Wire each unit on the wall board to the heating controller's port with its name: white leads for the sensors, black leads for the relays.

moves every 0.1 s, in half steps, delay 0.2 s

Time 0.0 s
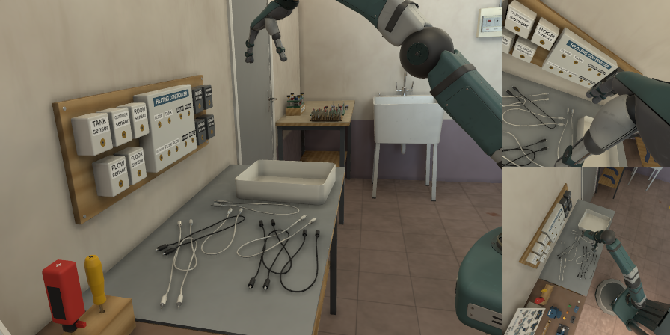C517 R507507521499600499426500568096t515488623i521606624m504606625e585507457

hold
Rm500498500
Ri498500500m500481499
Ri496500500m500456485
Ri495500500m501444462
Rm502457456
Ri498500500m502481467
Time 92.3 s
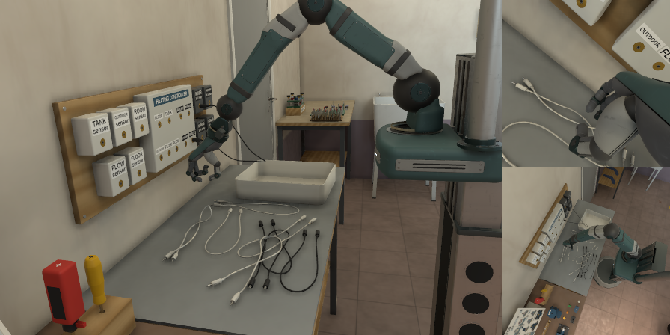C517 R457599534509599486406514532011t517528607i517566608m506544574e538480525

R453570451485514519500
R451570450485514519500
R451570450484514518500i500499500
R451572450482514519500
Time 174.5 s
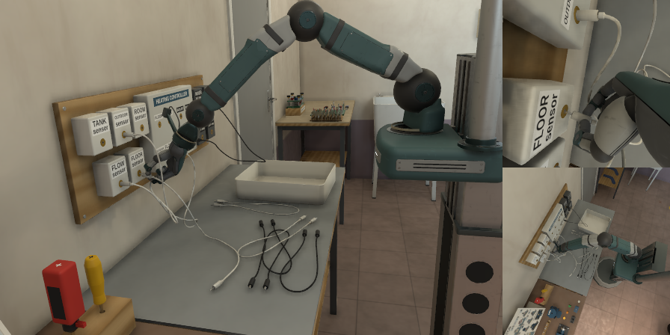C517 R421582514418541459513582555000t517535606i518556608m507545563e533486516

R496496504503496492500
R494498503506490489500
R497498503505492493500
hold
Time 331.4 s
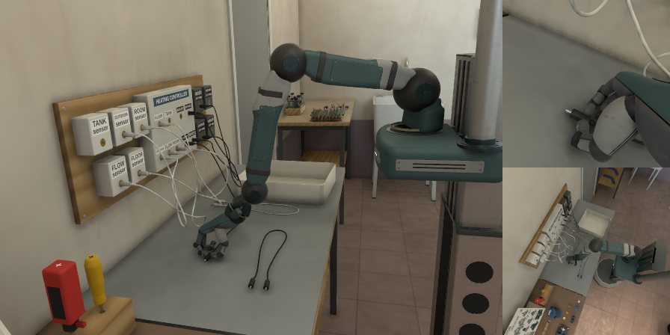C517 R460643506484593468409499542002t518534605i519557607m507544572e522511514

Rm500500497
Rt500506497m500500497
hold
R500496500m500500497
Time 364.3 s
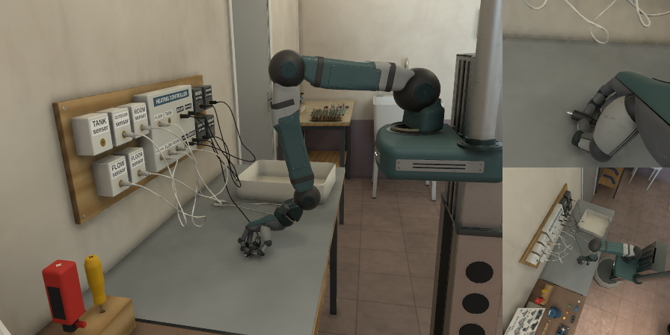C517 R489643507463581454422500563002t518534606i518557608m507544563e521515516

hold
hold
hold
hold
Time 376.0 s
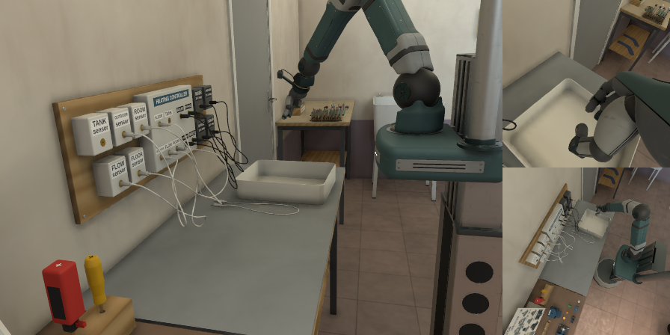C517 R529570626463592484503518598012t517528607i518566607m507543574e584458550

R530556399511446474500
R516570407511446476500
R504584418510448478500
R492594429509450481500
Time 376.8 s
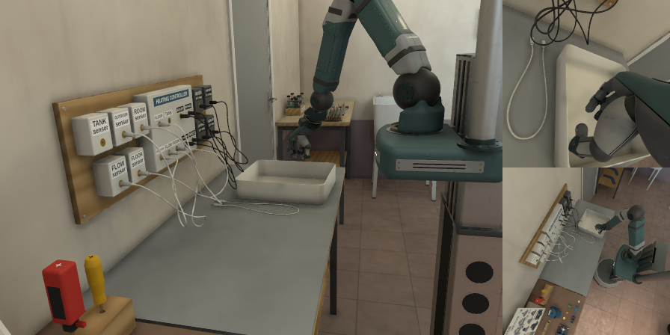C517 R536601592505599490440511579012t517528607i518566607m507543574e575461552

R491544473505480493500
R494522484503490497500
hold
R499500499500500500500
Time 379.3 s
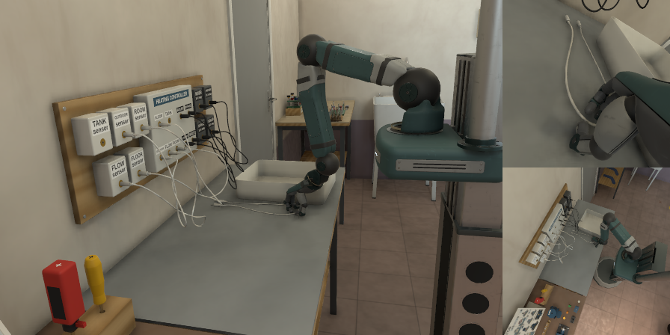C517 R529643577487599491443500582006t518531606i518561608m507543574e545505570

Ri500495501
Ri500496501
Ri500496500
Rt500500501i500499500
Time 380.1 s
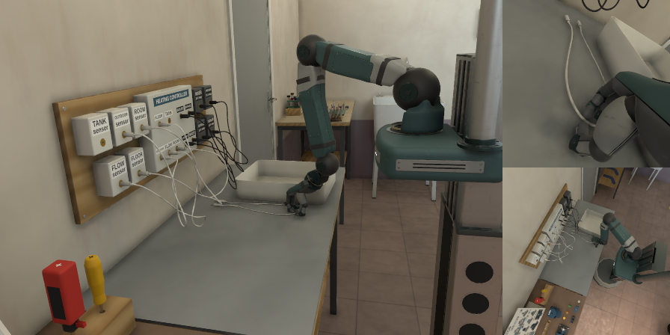C517 R529644577487599491443500582001t518532605i520552607m507543573e545505570

Rt500505499i500495498m500500497
Rt500505499m500500497
Ri501494498m500500497
Rt500506498i501493497m500500497
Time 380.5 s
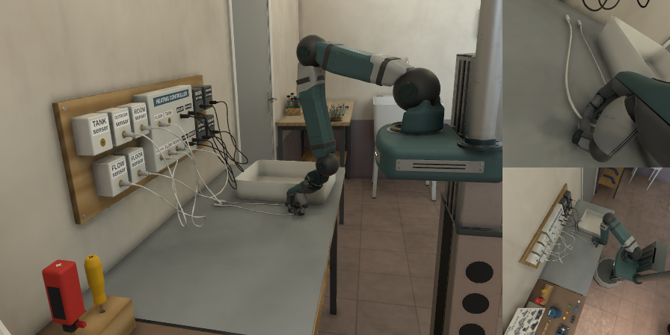C517 R529644577487599491443500582000t518536605i519550606m507543569e545505570

R500488500m500500497
R499464496499498499500i501493496m500500497
R498444477496492493500t500508497m500500497
R495434450491486487500t500506498i500495497m500501498
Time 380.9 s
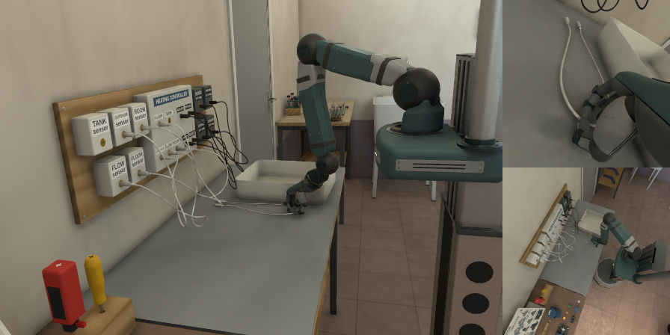C517 R529640577487599490442501582000t518535606i521549607m507544566e546501569

R492432429488482484500t500504499i500496498
R490432420487480482500i499495497
R488430419487478482500t499505498
R485428419490476483500t500506497i500494495
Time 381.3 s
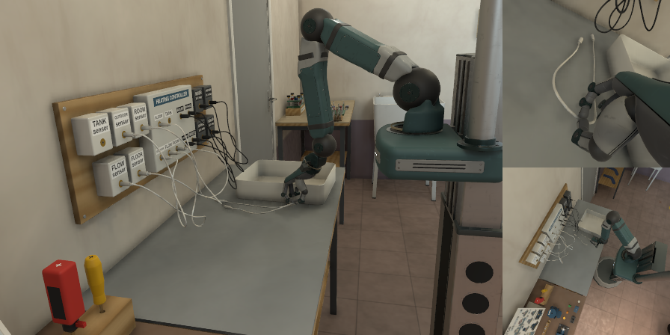C517 R528628566498599483435511575000t519535607i522549608m507544564e548487560

R481426420492474485500t501507497i502493495m500501499
R477424424493476490500t501508496i502492494
R472420428496476496500
R468416432500476500500
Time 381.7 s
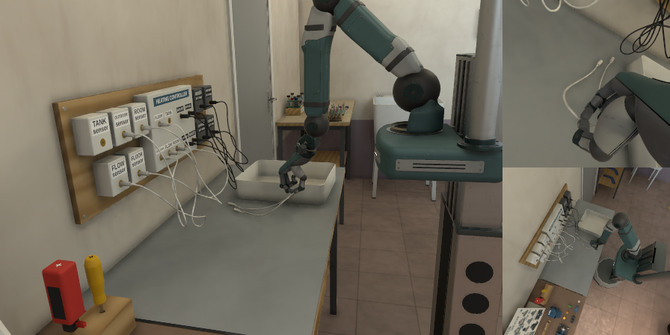C517 R526612549512597478424524561000t518536606i519549608m507545563e554470542

R465416435501478504500
R462414437501480507500
R463414439501480510500
R465414440502480511500
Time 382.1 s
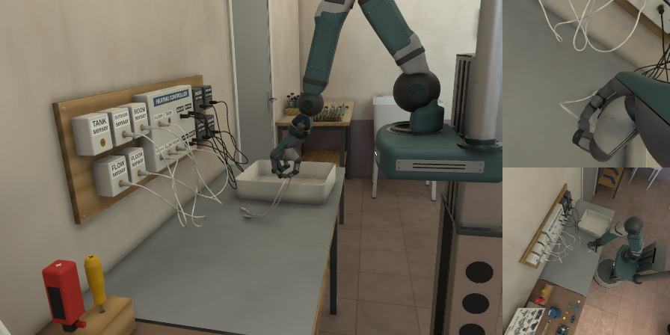C517 R519592535514597481414522546000t518536606i519549608m507545563e572454525

R466416442501482510500
R464418443500484508500
R464424446500484508500
R464428449500484508500
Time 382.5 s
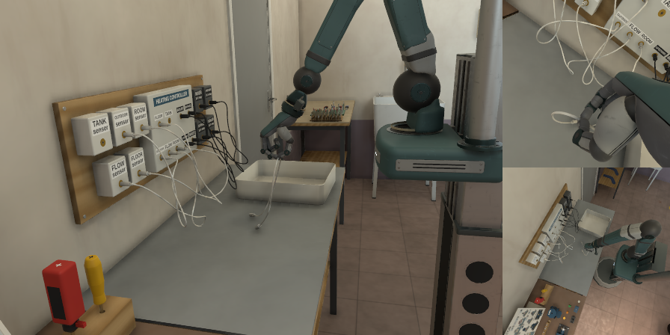C517 R512576525510598484407515535000t518536606i519549608m507545563e585450518

R464430452500486508500t501507497i502493495
R462434456500488508500t500506497i501494496
R462438459500490506500t500504498i501496497
R462440461500490506500m500499501
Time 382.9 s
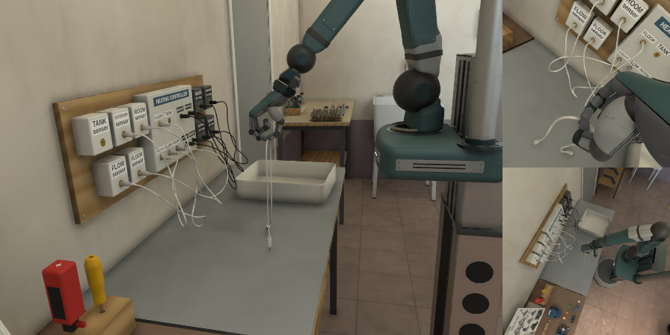C517 R503558514505599486403508523000t518536606i520549608m507545563e597448515

R461442463500490506500m500499502
R462444464500492506500
R462444464500492506500
R462444464500492506500
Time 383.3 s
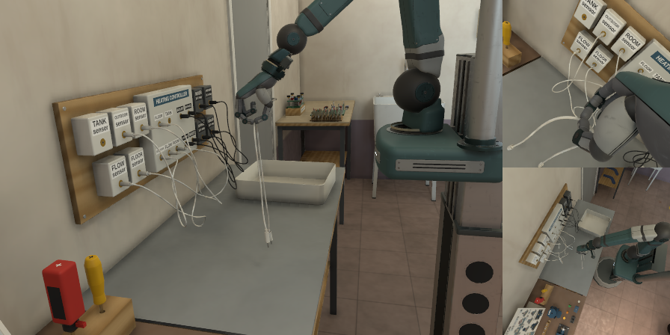C517 R496547507502599486402505517000t518535607i520549608m507544564e598447515

R466452469500494506500t500505498i501495497
R474462475498496504500i501494496m500500499
R482474484t500506497
hold
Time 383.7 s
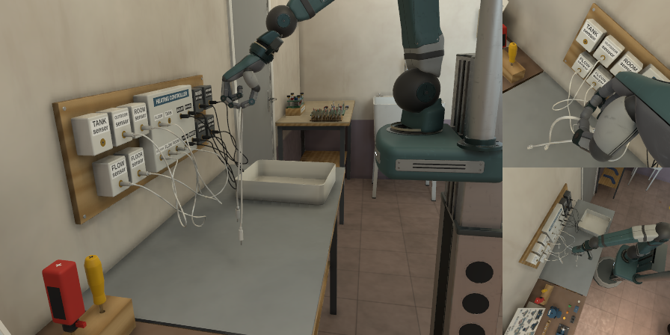C517 R488535500499599486401501512000t518536607i521549608m507544564e597447514

R500498497t500504498i500495497
R501500499m500500501
hold
hold
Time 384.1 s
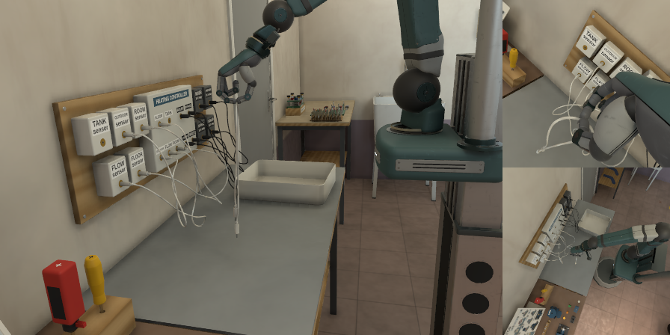C517 R487534499499599485401501511000t518535607i521549608m507544564e597447514

hold
hold
hold
Rm500500501
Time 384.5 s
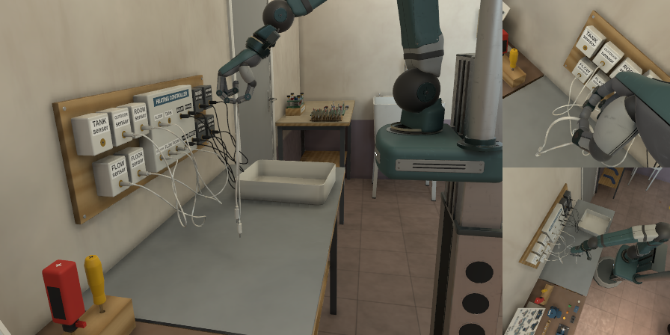C517 R486534499499599485401501511000t518535607i521549608m507544564e597447514

hold
hold
hold
hold
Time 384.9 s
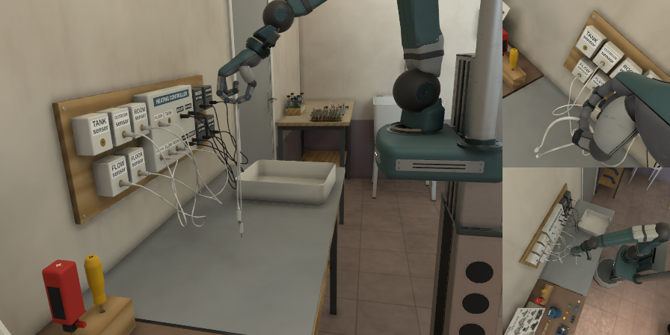C517 R487534499499599485401501511000t518535607i521549608m507544565e597447514

hold
R495506486507486502500
R489514473515474502500
R485524462521464502500
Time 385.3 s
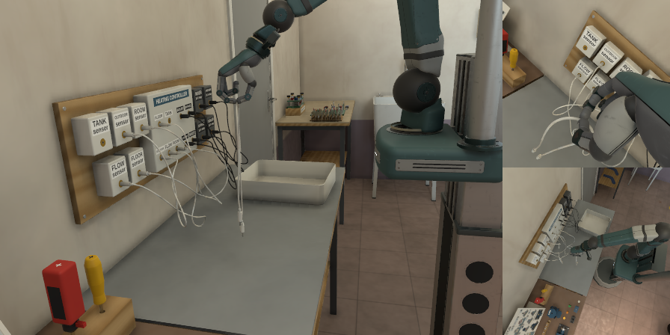C517 R486534499499599486401501510000t518535607i521549608m507544565e597447514

R485534460524460503500
R495556483518468502500
R505576509513482502500
R516580529507496502500
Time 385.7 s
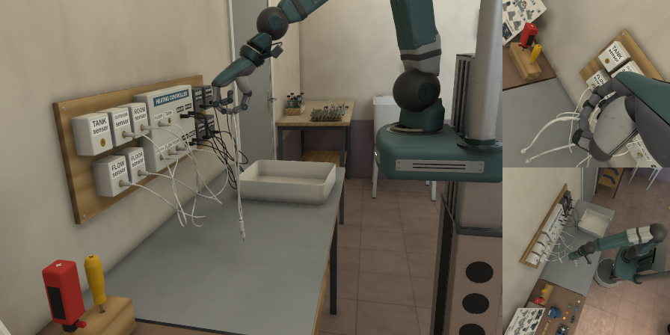C517 R483540492499600501401499483000t518535607i521549608m507544565e591448513

R519578542501506501500
R522578551500512500500
R524578556500514500500
R527578565500516500500
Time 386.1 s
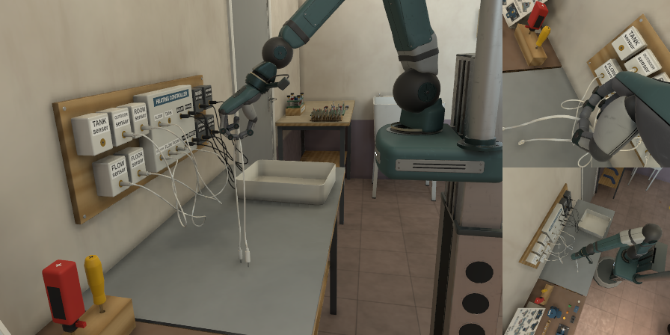C517 R487560500499600505401500483000t518535607i521549608m507544565e583450513

R530576575500518500500
R533576584500520500500
R537574591500522500500
R539574594500524500500t500505497i500495496m500500499
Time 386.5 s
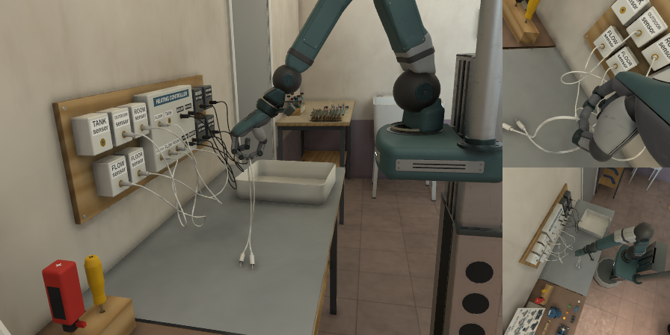C517 R494577515499600505400499497000t518535607i521549608m507544565e574453516

R538574592500526500500t500506497i500494496m500500498
R535578589500524500500t500507497i500493495
R533582587501522499500
R530586578501522499500t500508496i501492494m500501499
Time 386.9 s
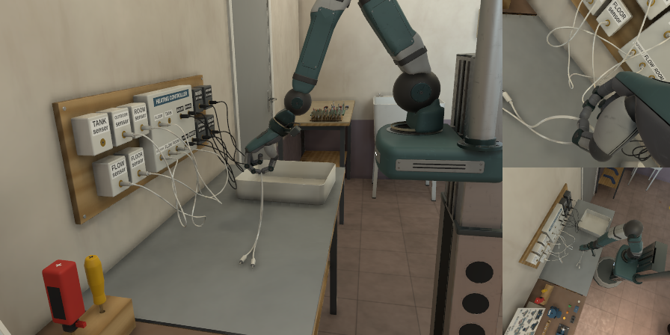C517 R501591532500600505401500513000t518535607i520549608m507544564e566457521

R528590569501520501500
R524596559501516501500
R520600549503512500500
R517598539501510499500
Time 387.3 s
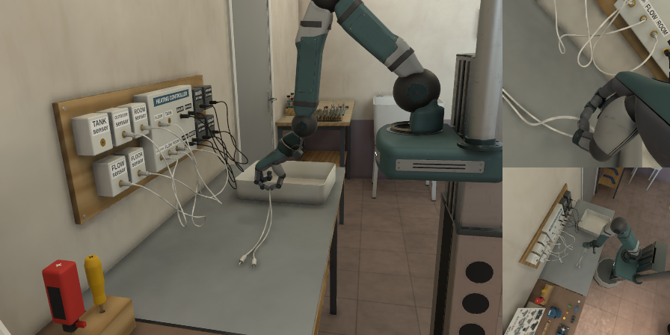C517 R507610547501600505404500528000t518536607i520549608m507545563e551468533

R513590532500510500500
R509570524
R508546517501504501500
R505524509t500507497i501493495
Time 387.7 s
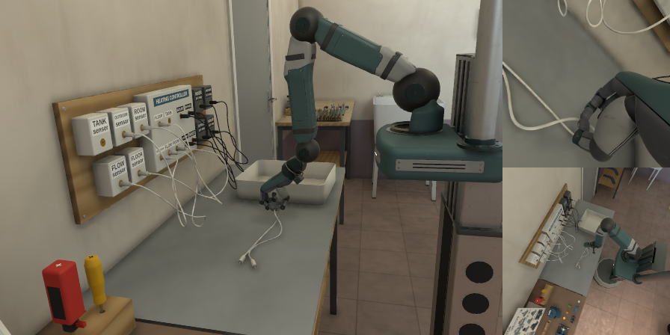C517 R510630554502600505406500535000t518536607i520549608m507545563e538487544

Rt500505498i501495497
Rt500504498m500499501
hold
Rm500499502
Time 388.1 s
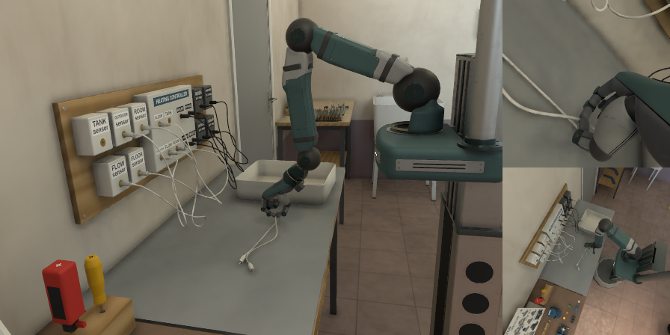C517 R511635556501600505407499536000t518535607i520549608m507545563e535494547

hold
Rt500498505i498502505m500500502
Rt500477518i495527518m499499506
Rt498461517i495548517m499500506
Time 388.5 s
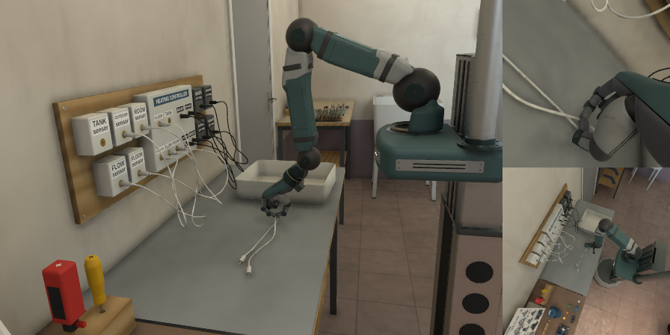C517 R511635556501600505407499536000t518535608i520549609m507544565e536494547

Rt499457510i497549509m500500506
Rt499471500m500500505
Rt498487498i500513497
Rt498495499i500505499
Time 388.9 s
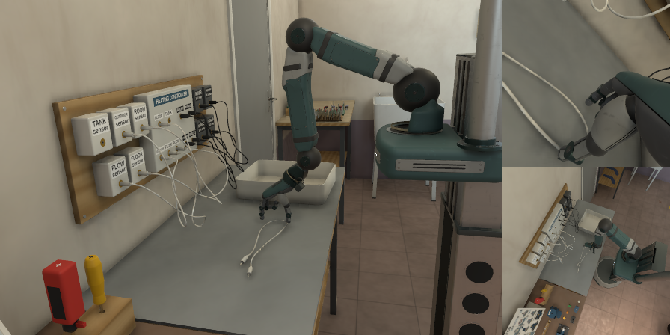C517 R511635556501600505407499536060t517496625i515597626m506544571e536494547

Ri500503499
hold
R500498500t500504501i500498501
R500478500
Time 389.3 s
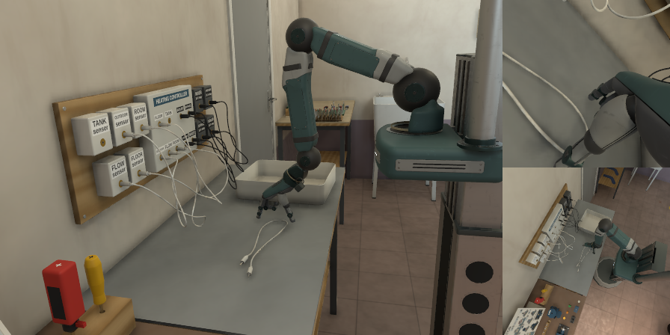C517 R511635556501600505407499536072t515487623i515606624m506543574e535494547

R500450500t500506501
R503424489497500497500t500507501i500493501
R504408472492500494500t500510501i500490501
R509426438485500487500t500511498i500487497
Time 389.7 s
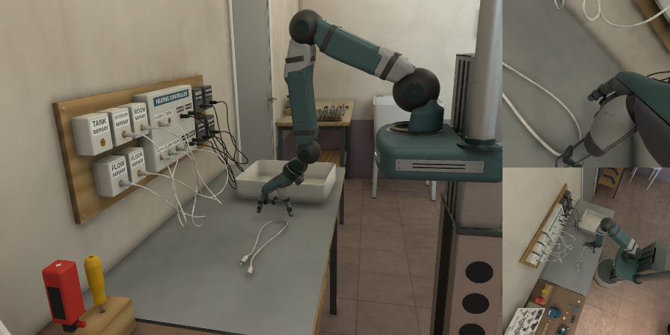C517 R511628556501600505407499536065t515493624i515602625m506543574e538489546

R515456403477498478500t500511493i500489493
R517478385474498472500t500510488i500488485
R517486379477498469500t501511484i501489485
R515488383482496471500t501512488i501490489
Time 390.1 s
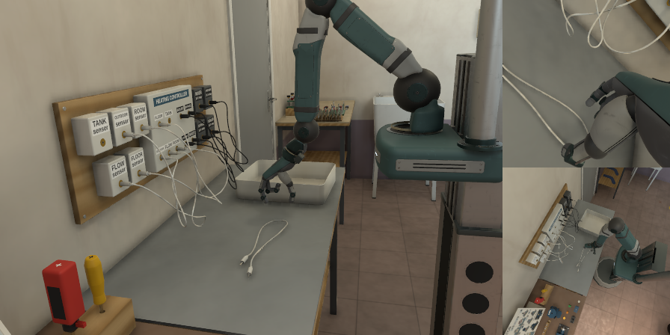C517 R514614537516598490408518534040t515508619i515584618m506543574e549470531

R514488393486496472500t501513493i501490496
R510492416491496478500t501510497i501491499
R506496438494496484500t501504499i501495500
R503498462496498490500t500503500i500499500
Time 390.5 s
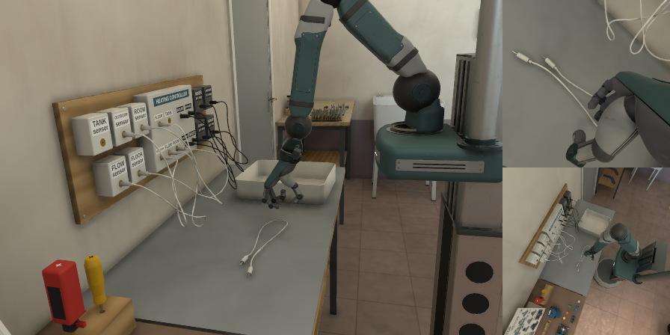C517 R518611517533592481412538529022t517521607i517572608m506543574e550467521

R501500483499500496500t499498499i500498499m500500499
Rt500501500i500497500m500500501
Rt500502500m500500501
Rm500500501
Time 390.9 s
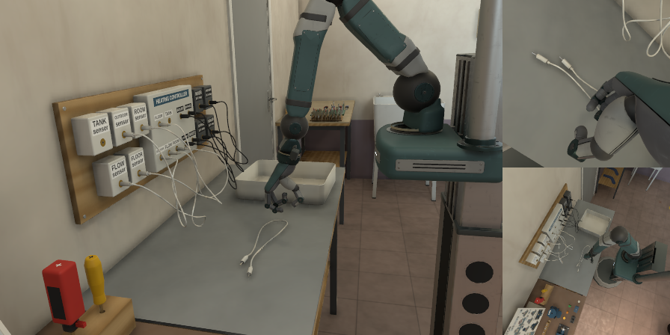C517 R519611511539590480414543527017t517524606i517568608m506543574e550467516

Rt500500499i500498499
R494504497500500503500t500501500i500499500
R482516484499502511500t500501499i500498499m500500499
R469530469496504520500t501504499i501496499m500500497
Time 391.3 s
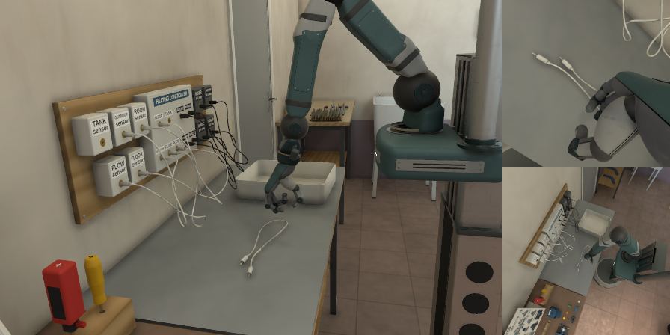C517 R518611510538590480414543527014t517526606i517566607m506543575e550467516

R458542460494506527500t501501500i500501500m500501500
R451548455492506529500m500500501
R448550452490508531500
R448550452487508531500
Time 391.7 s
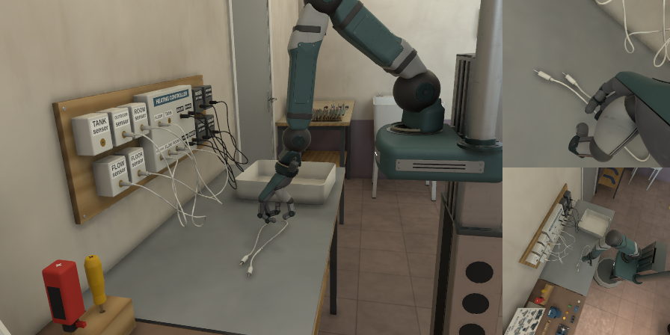C517 R511618503524594476409530529011t518528606i518564607m506544573e544472513

R450552451486508532500
R450552451484508530500
R450550454483508529500
R457548461485506528500
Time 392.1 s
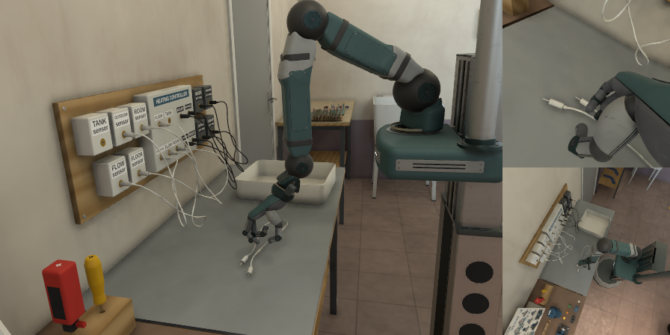C517 R499629493501594467406513532012t518528606i518566608m506543574e533487506

R470544473488504519500
R484538485494502511500
R493532493497502506500
R499524499
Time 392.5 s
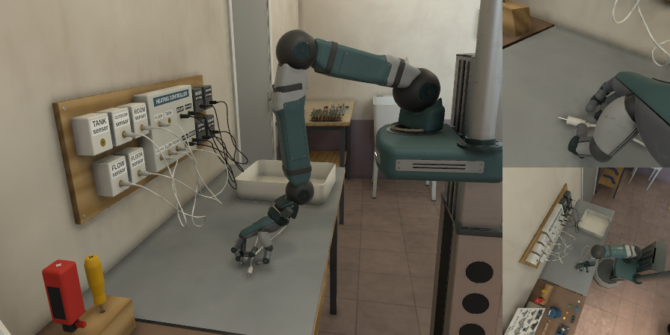C517 R490640485485589458406500535012t518528606i518566608m506543574e525506500

R500512500
R501502501500500500500
hold
Rt500505500i501495500
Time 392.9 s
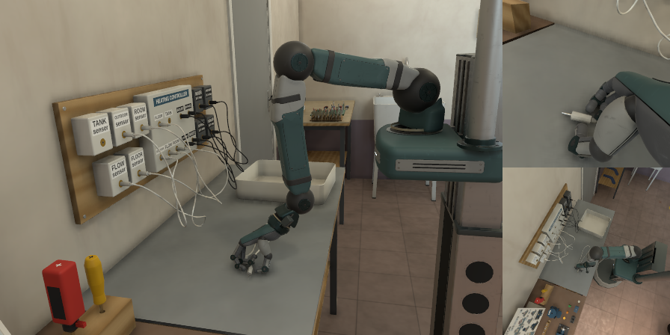C517 R489643485484589457406500535012t518528606i518566608m506543574e524510500

hold
R500500500i500495500
Ri500495500
Rt500501500i500495500
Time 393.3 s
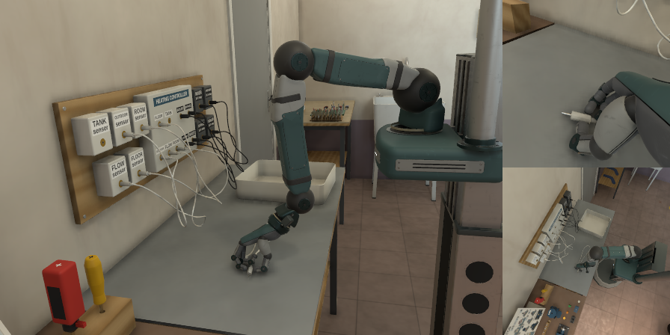C517 R490643485484589457406500535006t518531606i518562608m506543574e524510500

Rt500501500i501495500
Rt500503500i501495500
Rt500501500i500499500
Rt500501499i500498499m500500499
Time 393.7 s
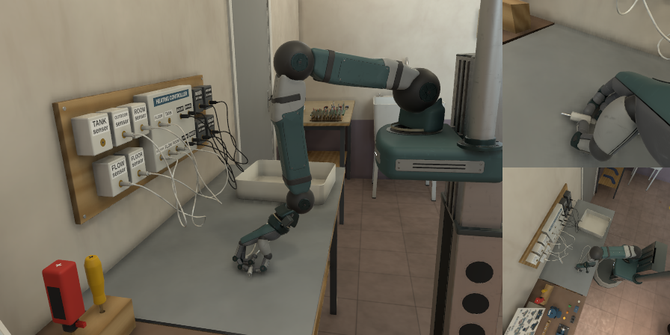C517 R490643485484589457406500535002t518533606i519557608m506543574e524510500

Rt501504497i501496497m500500497
Rt501506496i501494496
Rm500500497
Rt500507497i501493497m500500497
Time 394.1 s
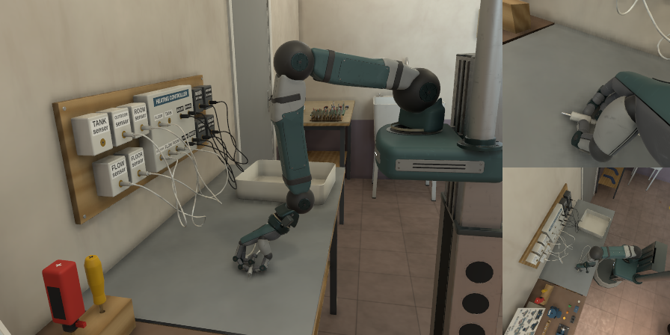C517 R490643485484589457406500535001t518534606i519556607m506543573e524510500

Rm500500497
Rm500500497
Rm500500497
hold
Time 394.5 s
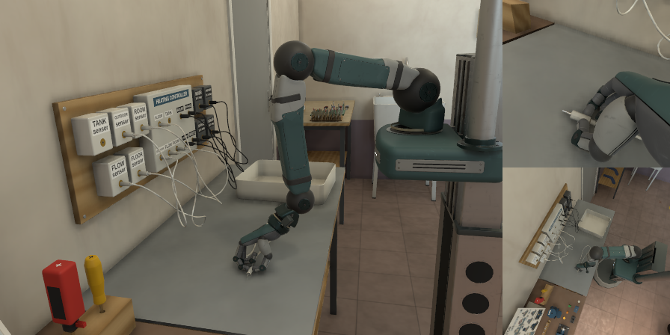C517 R490643485484589457406500535000t518534606i519556608m506543569e524510500

Rm500500497
R500496500
R500484500m500500497
R500460503
R501438510499504499500
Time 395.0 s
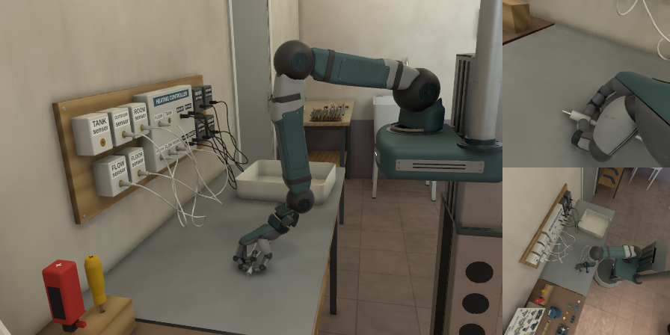C517 R490642485484589457406500535000t518534606i519556608m506543565e524509500

R502418520494512497500m500501499
R501404534489520494500
R501396548485530492500
R501394558482534492500
